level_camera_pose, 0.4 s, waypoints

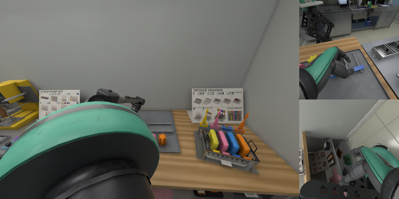R 149 719 -264, 11 9 99, 71 69 -14, 96, tips 15 -12 123, 21 106 124, 4 106 125, -13 107 122, -28 104 102. L -218 519 551, -57 82 4, 6 -1 100, 12, tips 15 -28 124, 15 -66 126, 6 -43 74, -9 -40 66, -21 -39 60. Base. Head 63 28. Camera 1420, -2 49 87, 100 4 0
R537680184511509599571569486096t500500500i500500500m500500500r500500500l500500500 L446630388443582504506499600012t500500500i500500500m500500500r500500500l500500500 B500500500 E500500

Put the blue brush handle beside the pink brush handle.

L445649387443582503505500600012 E499500
